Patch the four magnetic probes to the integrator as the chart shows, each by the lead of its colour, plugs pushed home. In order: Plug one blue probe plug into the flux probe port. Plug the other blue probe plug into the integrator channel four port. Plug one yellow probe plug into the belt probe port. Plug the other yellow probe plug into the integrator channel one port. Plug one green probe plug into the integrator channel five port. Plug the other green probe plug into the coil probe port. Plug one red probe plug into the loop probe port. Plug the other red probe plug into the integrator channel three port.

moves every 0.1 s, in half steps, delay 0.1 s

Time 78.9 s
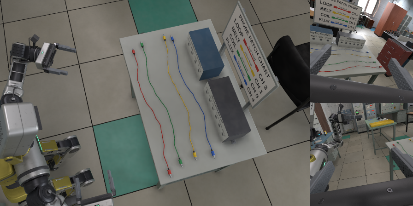C569 R456782279476507597597497525110e453848218 L426774394598508483484486402110e346830432

hold
R500496500 L500496500
R500486500e500486500 L500486500e500486500
R500472500e499472502 L500472500e500472500
R500460500e500460500 L500460500e500460500
R500452500e502452496 L500452500e501452503
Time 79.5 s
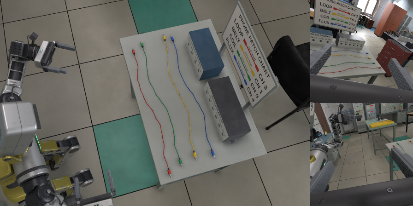C569 R456777279476507597597497525110e453844218 L426769394598508483484486402110e346827432

R500452500e502452496 L500452500e501452503
R500456500e501456498 L500454500e500454500
R500458500e500460500 L500458500e500458500
R500460500e499462502 L500460500e500462500
R500458500e500460500 L500460500e500460500
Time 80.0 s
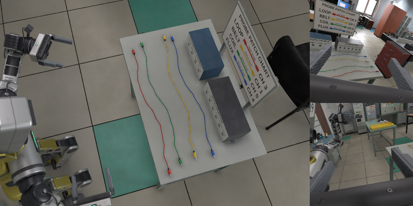C569 R456763279476507597597497525110e453829217 L426755394598508483484486402110e346812432

R500460500e500460500 L500460500e500460500
R500462500e500462500 L500460500e500460500
R500462500e499464502 L500462500e500462500
R500462500e499462502 L500462500e500462500
R500464500e499464502 L500464500e500464500
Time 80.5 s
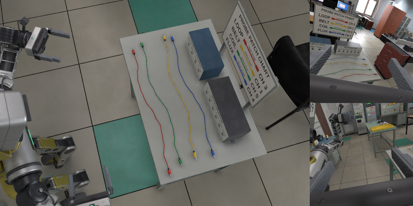C569 R456753279476507597597497525110e453820217 L426745394598508483484486402110e346803432

R500472500e497472503 L500472500e499472497
R500486500e495486502 L500486500
Re499496502
hold
L500498500
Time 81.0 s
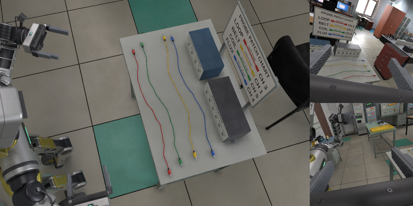C569 R456749279476507597597497525110e452815218 L426740394598508483484486402110e346797432

hold
hold
B504500499
B513500495
B526500491
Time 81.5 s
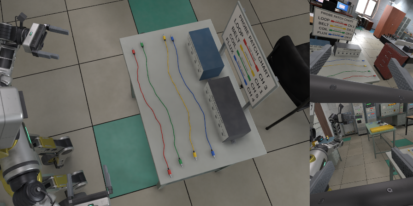C569 R457748279476507597597496524110e454815218 L428740395598507483484486402110e348797433

B538500487
B548499484
B555499481
B560499479
B561499478
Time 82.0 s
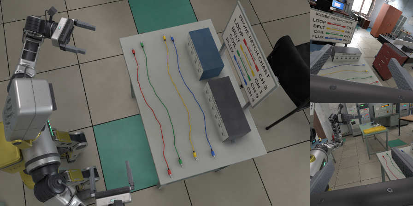C569 R481749285483507598598497518110e473815224 L459740402597508476477486404110e382797445

R500500500 B560498479
B556499480
B550499482
B541499486
B530500490
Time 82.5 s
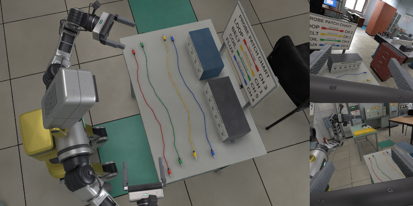C569 R506749289490507599599497511110e494815228 L493740407595508469471486406110e419797456

B517500494
R496498500
hold
hold
hold
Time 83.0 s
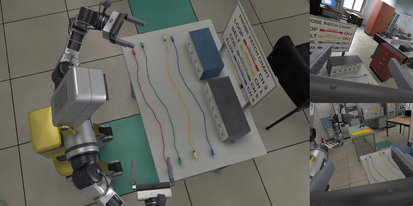C569 R509749289491507599599497510110e497815229 L497740407595507468469486406110e424797457

hold
hold
R503494525 L522498494
R507488552 L547496491499498502500
R512484576 L554504505498490504500
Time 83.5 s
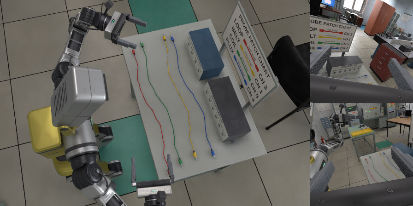C569 R510747295491507599599497510110e498813229 L503740406595508469470486406110e427795457

R515482590 L550516520498482506500
R525482597499506502500 L547524528497480507500
R540486594498514504500 L546526530497480507500
R556494585499522508500e532468522 L541528532497480507500
R567498579498528510500e533470526 L538530533496482509500
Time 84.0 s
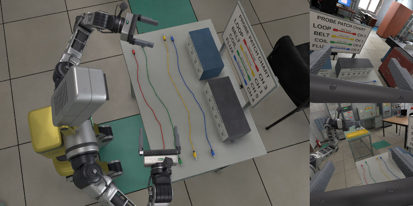C569 R517744317497509600600499503110e505804231 L515745413598513484487482402110e431794457

R573502575498532510500 L537532532496482509500
R576508568497534512494 L534534533499480508494
R574512556497534512500 L532534532499480508500
R576514548497534512495 L530536534497480507495
R574518541497536512500 L527536535497480507500
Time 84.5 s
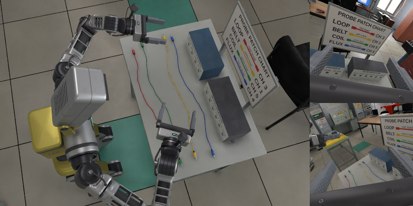C569 R539746337528514595595510470099e514794241 L525755423598522504508479403099e436796455

R571520533495536511495 L527538535496480509495
R569524526495534513500 L525538534496480509500
R567526521497534514495 L523538533499480508495
R564528517497534512500 L521538532499480508500
R560530511495534511495 L519538534497480507495
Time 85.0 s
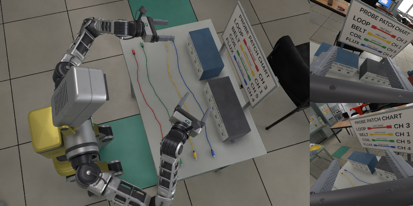C569 R558753345555523581579518441089e519791249 L532766432593530522529478407089e439798454

R556534505495534511500 L517540533497482507500
R554534500495534511495 L515540532496482509495
R551536497495534511500 L515540532496480509500
R546538493495534511495 L513540531499480508494
R542540491495532511500 L511542531499480508500
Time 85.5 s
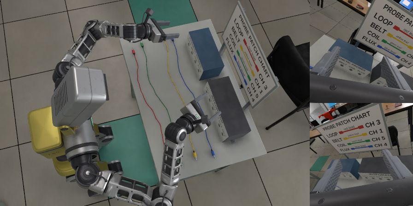C569 R573763345574533558554522419074e522790258 L536777442585538537547479414073e442801452

R539540488495532513495 L509540532497480507495
R536540485495534513500 L509540530497480507500
R530542484497534512495 L508542529496480509495
R527544481495532511500 L506542528496480509500
R524546479495532511495 L504540528499482508495
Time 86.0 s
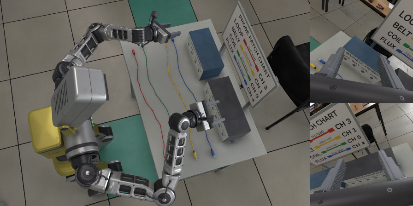C569 R582775341584544531523523405064e524791265 L538789450573546551564481426063e445803450

R520546478495534511500 L504542528499480508500
R513548477495534513495e503494519 L503542525497480507495
R510548476495532513500e504484512 L502542522496480509500e508498497
R509548473495532511495e503482510 L499542523496480509495e506486502
R504548474495532511500e504484512 L499540523497480507500e506486502
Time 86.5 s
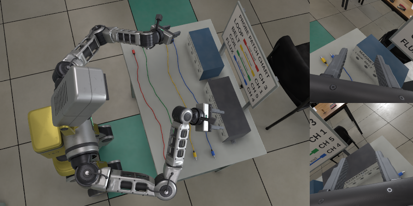C569 R586788334584554502490520403049e525788269 L539800457558553562579485440048e448803449

R499548476495532513495e502484516 L500540522499482508495e509488499
R496550477495534513500e503486519 L498542521499482508500e510490497
R493552475495534511494e502490520 L496542520497480507495e512486498
R488552476495532511500e501492520 L497544518496480509500e514486497
R485552479497532512500e502492522 L496542516496482509500e515490495
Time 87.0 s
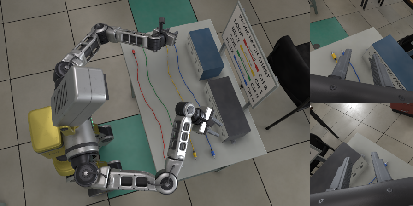C569 R585802327574563474458512410038e525785274 L538812463541558570589490456038e451800449

R484554481497532514500e501490524 L494544515497482507500e516494493
R482556482495532513500e500490526 L494544515497480507500e516492493
R477558482495534511500e499490528 L494544515497480507500e521490491
R477562487495532511500e501494530 L495546513496482509500e519494490
R489572500496524509500e498498538 L495550511496482509500e522496487
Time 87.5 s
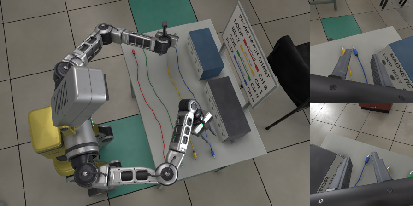C569 R580818322554568451431503428038e526783282 L537825467523563575596496474038e455798447

R504584512500516506500e496504546 L497554512497482507500e523496486
R515586517500508504500e495520543 L512562513498488504500e526496483
R519580516 L525568512499496502500e527498481
R516564509 L521558511e521500485
R510546502 L512540507500500500500e511506489
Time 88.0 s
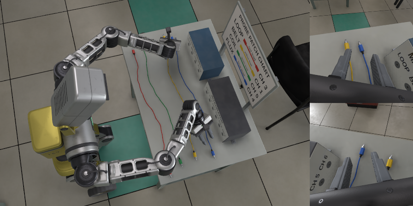C569 R583840326548570446425500433038e524789292 L540841471513564575599500483038e462797442

R504524500 L505520504e507504494
L502508501
R500500500
hold
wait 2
R512514487 L503514519
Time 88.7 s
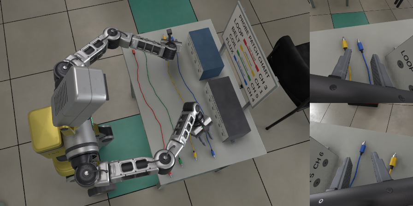C569 R583843326548570447426500433038e524791293 L541844471513564576599500483038e463798441

R526530474 L507528535
R530542469 L511538543
R529544471 L511542543
R527548470 L508546540e518510483
R526550474 L508546538e519506480
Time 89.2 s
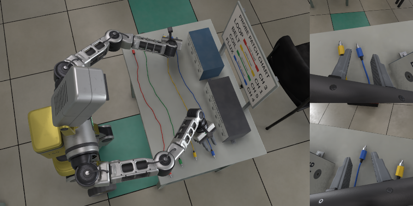C569 R590852319548570446425500433038e523796292 L542853481513564575599500483038e466801438

R519544480 L508540529
R512536486 L505536519
R507522492 L502524512
R503512497 L500512504
R503504499
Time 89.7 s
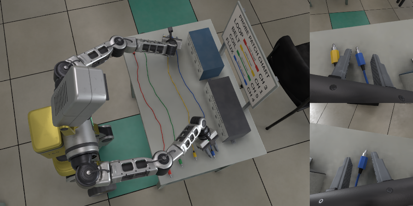C569 R594862314548570446426500433038e522801293 L544862487513564575599500483038e469804433

L500502500
hold
R499500502500500500462 L500500500500500500462
hold
hold
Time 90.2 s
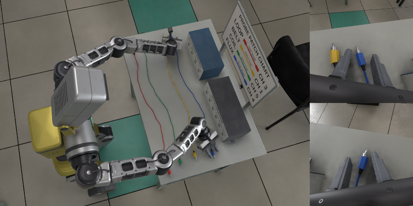C569 R595863314548570447426500433030e522801294 L544863487513564576599500483024e469804433

hold
hold
hold
R490482503 L496480494
R482460508500498500500 L492458484500502500500
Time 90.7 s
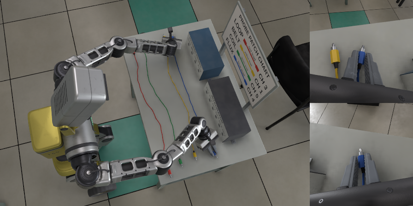C569 R594861315548570447426500433014e522800292 L544861487513564576599500483014e468804435

R473446513500486500500 L487446469500512500500
R466446519500474500500 L484446455500524500500
R466450525500468500500 L486450445500530500500
R468458530499466502500 L491458438499532502500
R472466536499466502500 L501468434499532502500
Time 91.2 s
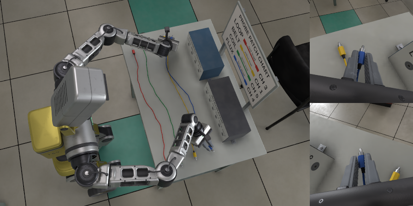C569 R585847321559569460444500417014e525791279 L540847474529564571592500462014e455796447

R475472541500466500500 L507474429499532502500
R479478546500466500500 L513478425498532499500
R486482546500466500500 L518480423498534499500
R489486549502466501500 L522486425500534500500
R492490551502466501500 L526490426500532500500
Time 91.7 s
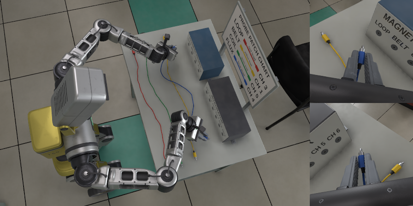C569 R580842332569570479470500404014e525787275 L543842455548565559578500437014e451794450

R496494552500464500500 L530494426499532502500e513492494
R499498551500464500500 L534498427499532502500
R503502551500466500500e500492504 L536504433500532500500
R506506550500466500500 L538508438498532499500
R511510548499464502500 L540512443498534499500
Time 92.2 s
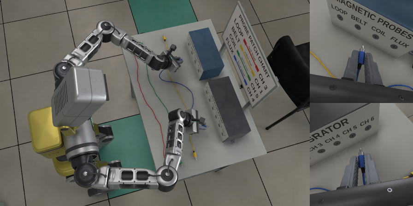C569 R580841347571570505507500400014e526785276 L554841434564565540553500415014e456794447

R517516544501464503500 L543514448500534500500
R522522537502470501500 L542522461500530500500
R524526531500474500500 L541526473500524500500
R525528523500484500500 L536528486500516500500
R524524514 L529526497e520504482
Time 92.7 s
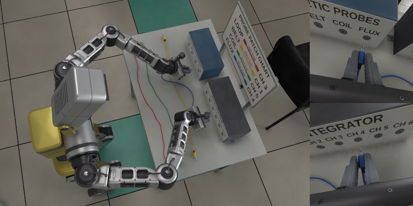C569 R586847357567571523532500405014e525789279 L565847425572566523530500405014e462797443

R515516506 L517516500
R506504502
hold
hold
hold
hold
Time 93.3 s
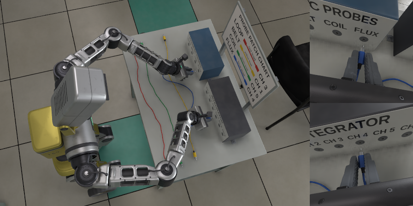C569 R588849358567571523533500405014e525790281 L568849425572565522529500404014e464797441

R510504502 L509504504
R517508505 L519508506
R519506508 L520506504
R517502507 L517502505
R519498506 L519498506
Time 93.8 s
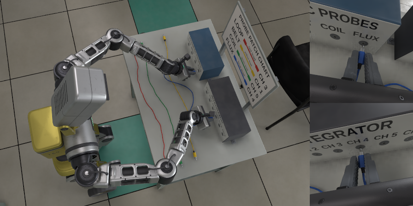C569 R592850359567571523532500405014e525791284 L571851426572566522530500404014e466798439

R521498506 L522498505
R523500507 L523498507
R527500507 L525500508
R525500508502498496500 L523500507
R517498505
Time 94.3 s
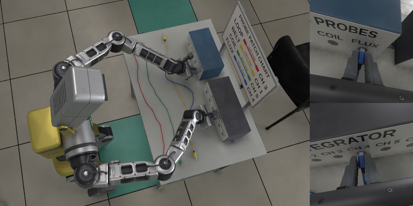C569 R594850360566572522532500405014e524792287 L574851427571567522529500404014e469798436

R510498502 L507498503
R500498500 L500498500
R500498500 L498498499
R500498500 L498498499
hold
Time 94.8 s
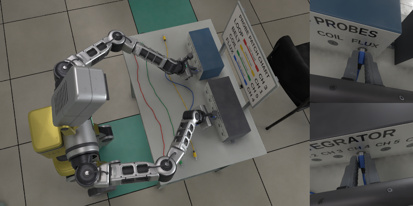C569 R594850360567571523533500406014e525792286 L574851427572566522529500404014e468798437

hold
R500498500500500500513 L498498499500500500513
hold
hold
R500498500501500498500
hold
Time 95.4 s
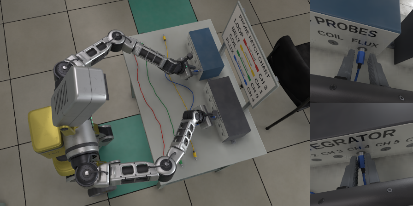C569 R594850360567571523533500405014e525792286 L574850427572566522529500404027e468798437

hold
hold
hold
R493490497 L494490500
R477472493 L478470500
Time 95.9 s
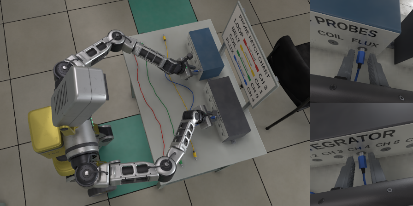C569 R593849360567570523533500406027e525791285 L573850427572566522529500404027e467797438

R465458486500510500500 L464458503500492500500
R458460476500524500500e503470486 L454460513500480500500
R457468472501532498500 L449470525500472500500
R459480468501536498500 L449478535500470500500
R460488466499538497503 L450486542500468500503
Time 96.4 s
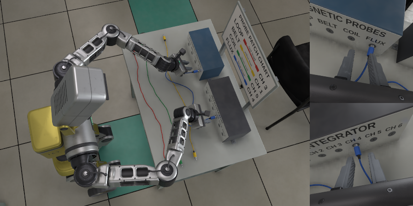C569 R583840354571570511515500401027e525786281 L562841430568565533544500410027e462794443

R462492465499538497500 L451492547500468500500
R463496463499538497503 L451498551500468500500e478490517
R463502463499538497500 L452500554500468500500e479492515
R466504462498538499500 L454502555500470500503
R468506463500538500500 L455506557500470500500
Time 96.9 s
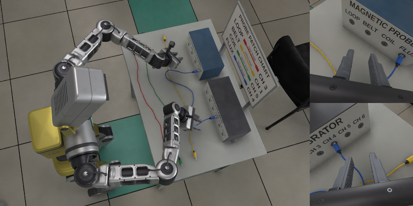C569 R573839344572568485480500402031e525786282 L548839444555565552569500428033e455793448

R469510464499538497503 L457508558502468501500
R472512463499538497500e499506519 L460510555502468501500
R474516463498538499500e499498519 L462512556500468500500
R478516465498536499500e499492519 L465514555500470500500
R481516466498536499500e498486521 L468518552500470500504
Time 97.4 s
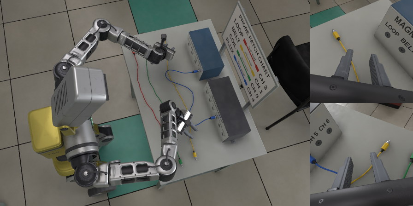C569 R565842334563566460446500416034e525787286 L537842460537565566587500451033e451794450

R483518467498538499500e498486527 L472520547502468501500
R488522471498538499503e496486531 L476520542502468501500
R493522474498536499500e496500526 L482522538500470500500
R496520477499532497500 L488522534500474500500
R501524481498522499500 L494524526500480500500
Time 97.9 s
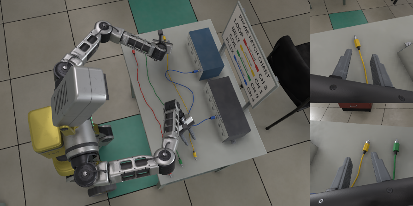C569 R562848325545565438419500442037e524786293 L530848473515564575598500481037e453797448

R505516489498512499500 L498516514500488500500
L500506506500494500500
hold
R500500500
hold
R506506490 L503506510
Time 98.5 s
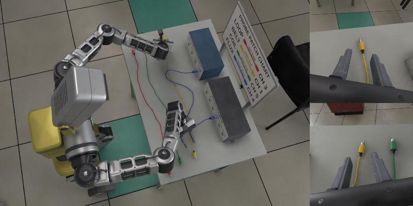C569 R562850323541564435416500446037e524788294 L529850475510564576599500487037e455798447

R517516474 L505516530
R526528463 L509528542
R530538458 L511538548
R527542461 L509540542
R518536473 L505536530
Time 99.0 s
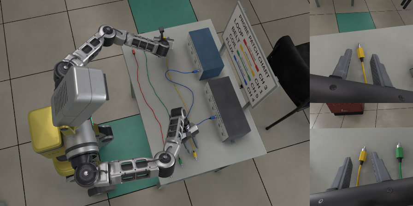C569 R568857315541564435416500446037e524791289 L531857484510565576599500487037e457801445

R509528484 L502528516
R505518493 L501518507
R503508497 L500508504
L499502502
hold
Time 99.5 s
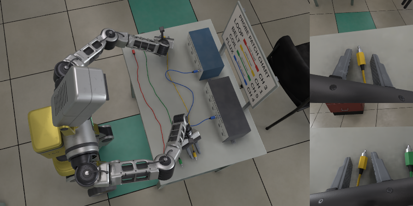C569 R571863312542564435416500446037e524794288 L532863488510564576599500487037e458803443

R500500500502500501463 L501500498500500500463
hold
L500500500
R498502499
hold
